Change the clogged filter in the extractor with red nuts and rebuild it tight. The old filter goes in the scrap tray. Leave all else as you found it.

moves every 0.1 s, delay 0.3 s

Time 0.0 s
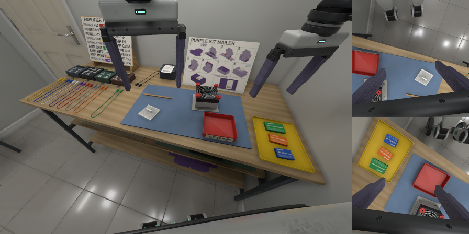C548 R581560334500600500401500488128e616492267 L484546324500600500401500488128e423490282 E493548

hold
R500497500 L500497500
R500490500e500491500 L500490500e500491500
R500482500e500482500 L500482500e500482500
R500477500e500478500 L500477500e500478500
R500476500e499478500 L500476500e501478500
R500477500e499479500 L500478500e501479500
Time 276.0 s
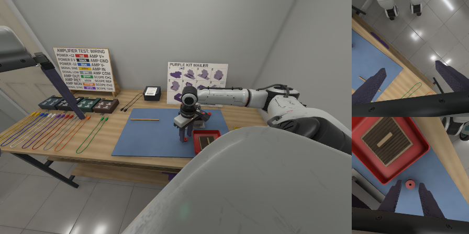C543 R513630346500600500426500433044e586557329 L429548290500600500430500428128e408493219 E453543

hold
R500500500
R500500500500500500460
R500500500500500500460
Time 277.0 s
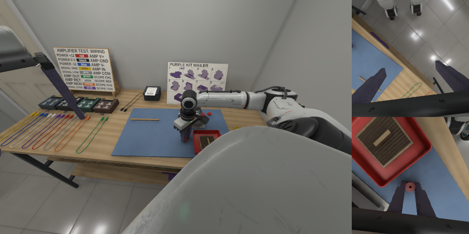C543 R513633346500600500426500433023e586558329 L429548290500600500430500428128e408493219 E453543

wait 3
R500492500500479500500
R500484500500458500500
R500477500500451500500
R500472500500451500500
R500467500500451499500
R500465501500451499500
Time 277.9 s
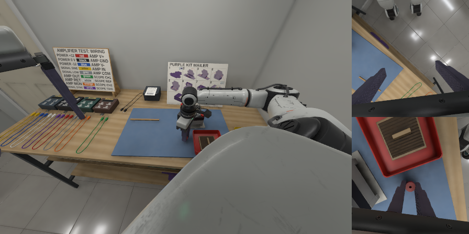C543 R513629346500600500459500409023e586557329 L429548290500600500430500428128e408493219 E453543

R500464506500450500500
R500465514500450500500
R500476525500451500500
R499488534500451500500
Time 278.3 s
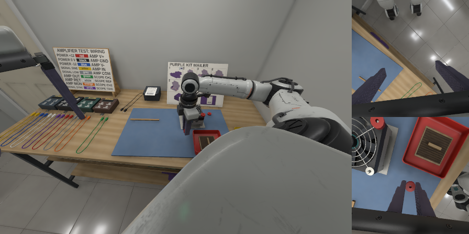C543 R513614346500600500532500405023e586552331 L429548290500600500430500428128e408493219 E453543

R500495537500450500500
R500499535501450500500
R500502529501450500500
R500505524501450500500
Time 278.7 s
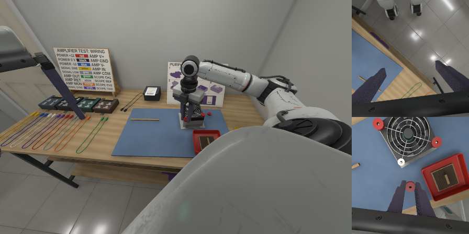C543 R513605358500600499588500453023e583552333 L429548290500600500430500428128e408493219 E453543

R499509516501450500500
R500511509501454500500
R500507503501472500500
R500502501500490501500
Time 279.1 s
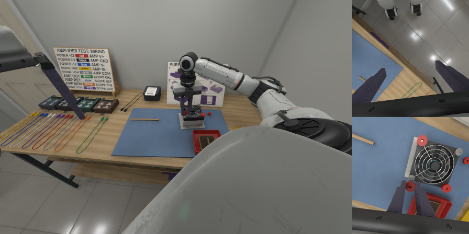C543 R513606370500600499596500526023e578554335 L429548290500600500430500428128e408493219 E453543

hold
R500500500500500500500
hold
R500502500
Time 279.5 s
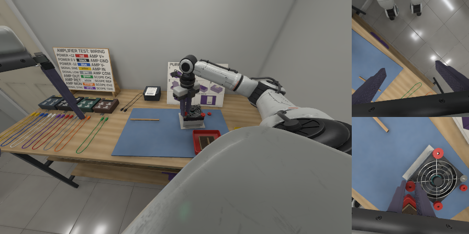C543 R513608371500600500581500558023e577555335 L429548290500600500430500428128e408493219 E453543

R500505500
R500506500
R500506500
R500505500
R500505500
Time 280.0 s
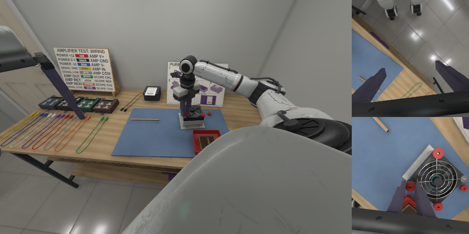C543 R513609371500600500582500558023e578555335 L429548290500600500430500428128e408493219 E453543

hold
R500501500500502500500
R500501500500511500500
R500501500500523500500
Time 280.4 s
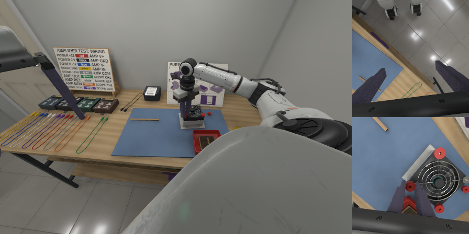C543 R513612371500600500582500558023e578555335 L429548290500600500430500428128e408493219 E453543

R500501500500538500500
R500501500500549500500
R500501500500553500500
R500502500500553500500
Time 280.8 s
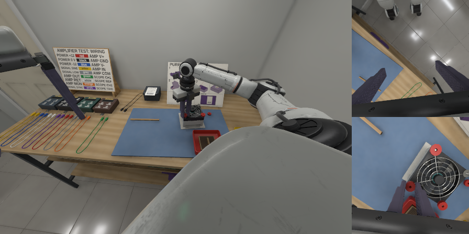C543 R513612371500600500590500543023e578556335 L429548290500600500430500428128e408493219 E453543

R500502500500553500500e500500500
R500502500500554500500
R500502500500554500500
R500501500500554500500
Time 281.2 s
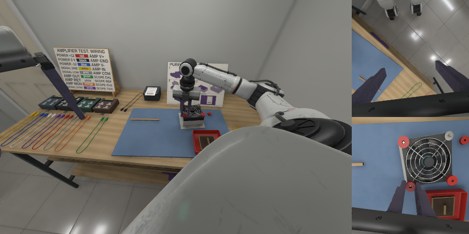C543 R513612371500600500591500459023e577557335 L429548290500600500430500428128e408493219 E453543

R500501500500554500500
R500502500500553500500
R500502500500553500500
R500502500500554500500
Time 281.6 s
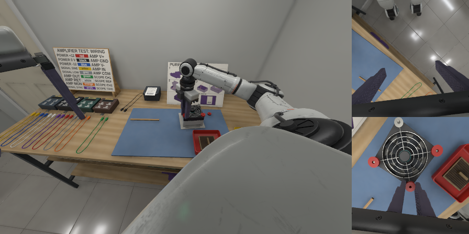C543 R513612371500600500532500405023e577558334 L429548290500600500430500428128e408493219 E453543

R500502500500554500500
R500501500500553500500
R500501500500553500500
R500502500500554500500
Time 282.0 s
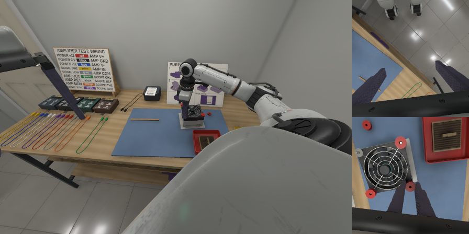C543 R513612372500600500462500407023e577559334 L429548290500600500430500428128e408493219 E453543

R500502500500554500500e499502500
R500502500500553500500e501496501
R500502500500553500500
R500501500500554500500
